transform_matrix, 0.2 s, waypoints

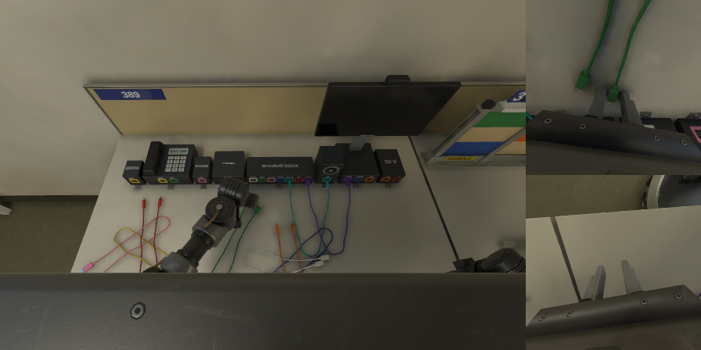R 198 -530 75, 1 0 -100, -17 99 0, 30. L 470 64 15, 26 -8 -96, 29 96 -1, 26. Base. Head 0 60. Camera 117 0 830, 50 0 -87, 0 -100 0
right matrix: -0.986 -0.169 0.005 0.198 -0.169 0.986 0.001 -0.530 -0.005 0.000 -1.000 0.075; gripper: 0.030
left matrix: -0.924 0.285 0.256 0.470 0.273 0.958 -0.083 0.064 -0.269 -0.007 -0.963 0.015; gripper: 0.026
base: 0.000 0.000 0.000
head: 0.001 1.046

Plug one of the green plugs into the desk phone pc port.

right matrix: -0.986 -0.168 0.006 0.198 -0.168 0.986 0.003 -0.530 -0.006 0.002 -1.000 0.075
left matrix: -0.924 0.285 0.256 0.470 0.273 0.958 -0.083 0.064 -0.269 -0.007 -0.963 0.014
head: 0.000 1.044
